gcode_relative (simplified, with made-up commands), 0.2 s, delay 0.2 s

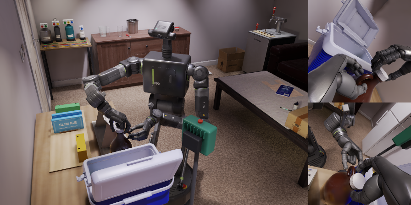R 506 -116 1019, 0 0 -100, -31 95 0, 50, tips 15 14 124, 24 79 125, 6 79 125, -10 40 66, -22 39 59. L 467 -74 973, 64 -76 -11, -76 -65 0, 26, tips 15 -26 124, 23 -67 125, 6 -68 125, -10 -41 66, -21 -39 60. Base. Camera 1522 404 1817, -83 -27 -49, -31 95 0

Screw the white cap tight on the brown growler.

T1 G91 G1 X0.0 Y0.0 Z0.0 A0.0 B0.0 C0.0 S43.9
T1 M100 (thumb) -0.1 5.1 0.0
T1 M100 (index) -0.1 -5.7 0.0
T1 M100 (middle) -0.1 -5.4 0.0
T2 G91 G1 X0.0 Y0.0 Z0.0 A0.0 B0.0 C0.0 S21.3
T2 M100 (thumb) -0.2 -4.2 0.0
T2 M100 (index) 0.0 3.9 0.0
T2 M100 (middle) 0.0 5.4 0.0
